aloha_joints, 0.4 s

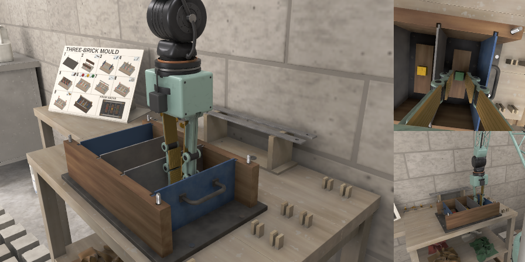R joints 12 35 125 0 20 -6, 626 -122 80, 0 0 -100, -10 -99 0, 34. Torso joints 159. Base. Camera 163 -610 448, 68 65 -35, 69 -73 -2
[0.202, 0.604, 2.190, 0.001, 0.348, -0.103, 0.19, 0.159, 0.000, 0.000, 0.000]

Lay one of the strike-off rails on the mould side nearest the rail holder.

[0.185, 0.518, 2.115, -0.004, 0.516, -0.252, 0.19, 0.159, 0.000, 0.000, 0.000]
